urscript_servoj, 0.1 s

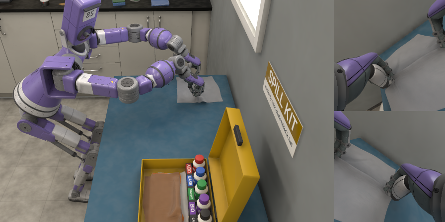R joints 125 21 -82 69 57 -71 51, 722 -77 837, 1 0 -100, 100 -1 1, 0, tips 14 40 122, 23 45 124, 5 48 122, -10 43 56. L joints 125 26 -83 70 -121 69 -132, 723 106 836, 1 0 -100, -100 0 -1, 0, tips 19 -40 123, 23 -54 124, 7 -48 126, -10 -44 55. Torso joints 246. Base. Camera 561 -1487 1838, 1 78 -62, 100 -1 0
servoj([2.1775, 0.3747, -1.4338, 1.1993, 0.9960, -1.2340, 0.8863]) # right
rq_move(255) # right
set_thumb([0.014, 0.040, 0.122]) # right
set_index([0.023, 0.045, 0.124]) # right
set_middle([0.005, 0.048, 0.122]) # right
set_ring([-0.010, 0.043, 0.056]) # right
servoj([2.1843, 0.4468, -1.4512, 1.2301, -2.1138, 1.1992, -2.2963]) # left
rq_move(255) # left
set_thumb([0.019, -0.040, 0.123]) # left
set_index([0.023, -0.054, 0.124]) # left
set_middle([0.007, -0.048, 0.126]) # left
set_ring([-0.010, -0.044, 0.055]) # left
set_torso([0.246])
set_base([0.000, 0.000, 0.0000])

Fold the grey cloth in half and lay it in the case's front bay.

set_thumb([0.016, 0.043, 0.122]) # right
set_index([0.022, 0.045, 0.124]) # right
set_middle([0.006, 0.049, 0.123]) # right
set_ring([-0.010, 0.044, 0.054]) # right
rq_move(254) # left
set_thumb([0.017, -0.058, 0.116]) # left
set_index([0.022, -0.049, 0.122]) # left
set_middle([0.005, -0.038, 0.120]) # left
set_ring([-0.010, -0.043, 0.056]) # left
